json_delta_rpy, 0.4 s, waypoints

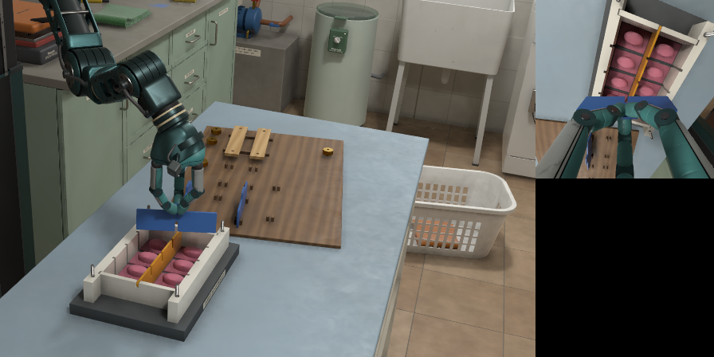R 542 -354 158, 0 4 -100, -98 20 0, 1, tips 0 -6 152, 6 4 152, -11 6 152. Base. Camera 984 -1466 800, -22 87 -44, 96 28 8

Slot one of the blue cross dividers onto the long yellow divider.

{"arm": {"position": {"x": -20.0, "y": -69.8, "z": -30.1}, "rotation": {"roll": -0.1, "pitch": -0.9, "yaw": -19.1}, "thumb": {"thumb_x": 0.0, "thumb_y": 13.7, "thumb_z": -7.7}, "index": {"index_x": -14.7, "index_y": -8.8, "index_z": -9.8}, "middle": {"middle_x": 16.4, "middle_y": -9.7, "middle_z": -9.9}}, "base": {"forward": 0.1, "left": 0.0, "turn_left": 0.0}}
